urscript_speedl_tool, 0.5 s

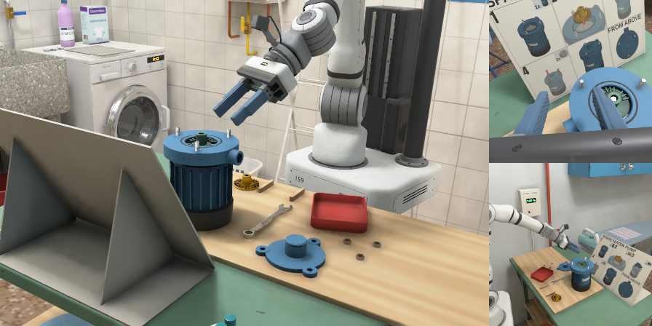R -20 251 921, -68 60 -42, -53 0 85, 52. Base. Camera 493, 1 35 94, 100 -3 0

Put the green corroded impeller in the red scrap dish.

speedl(in_tool([0.003, 0.107, 0.042, -0.16, -0.01, 0.11]), a=5)
rq_move(133)
set_base([0.000, 0.000, 0.000])
